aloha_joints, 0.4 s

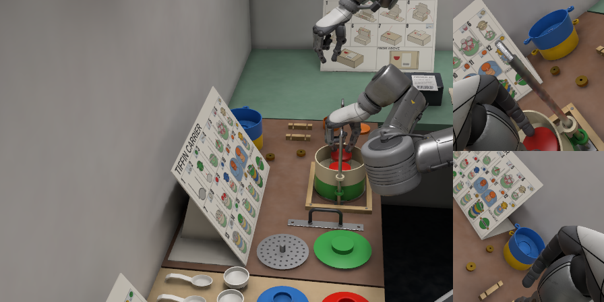R joints 96 88 -96 127 75 -44 44, 607 -287 263, 1 0 -100, 90 43 1, 6, tips 16 34 135, 17 66 135, 7 47 80, -11 44 72. L joints 71 31 -80 123 35 -97 104, 559 -29 114, 2 0 -100, -100 0 -2, 10, tips 15 -31 134, 17 -67 136, 7 -47 80, -11 -44 71. Torso joints 699. Base. Camera 539 1319 950, 21 -82 -53, -98 -20 -7
[1.232, 0.542, -1.402, 2.143, 0.606, -1.699, 1.813, 0.09, 0.015, -0.031, 0.134, 0.017, -0.067, 0.136, 0.007, -0.047, 0.080, -0.011, -0.044, 0.071, 1.668, 1.529, -1.667, 2.216, 1.310, -0.765, 0.761, 0.06, 0.016, 0.034, 0.135, 0.017, 0.066, 0.135, 0.007, 0.047, 0.080, -0.011, 0.044, 0.072, 0.699, 0.000, 0.000, 0.000]

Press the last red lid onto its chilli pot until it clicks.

[1.228, 0.541, -1.406, 2.140, 0.600, -1.696, 1.813, 0.06, 0.016, -0.033, 0.134, 0.017, -0.067, 0.135, 0.007, -0.047, 0.080, -0.011, -0.043, 0.071, 1.668, 1.529, -1.667, 2.216, 1.310, -0.765, 0.761, 0.06, 0.016, 0.034, 0.134, 0.016, 0.067, 0.135, 0.007, 0.047, 0.080, -0.011, 0.044, 0.072, 0.699, 0.000, 0.000, 0.000]
